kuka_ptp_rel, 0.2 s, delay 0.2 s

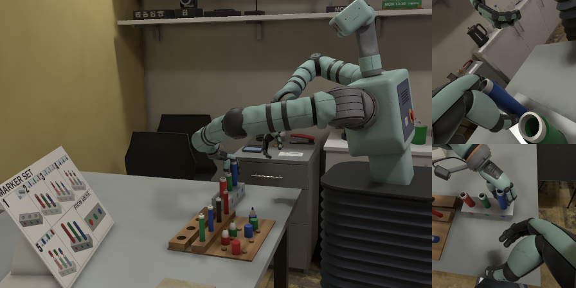R joints 105 55 -98 123 -109 47 -72, 394 1 172, -46 62 -64, 77 -8 -63, 44, tips 13 11 104, 20 68 105, 6 67 105. L joints 86 38 -89 64 -59 67 84, 541 49 70, -12 -8 -99, 18 98 -10, 18, tips 13 -23 104, 20 -57 105, 5 -51 104. Torso joints 195. Base. Camera -231 1541 610, 48 -85 -24, -88 -48 -3

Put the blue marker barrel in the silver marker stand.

R: GRIP(43.5)
L: PTP_REL {A1 -0.32, A2 -0.32, A3 -0.02, A4 -0.59, A5 0.02, A6 0.06, A7 -0.47}
L: GRIP(2.9)
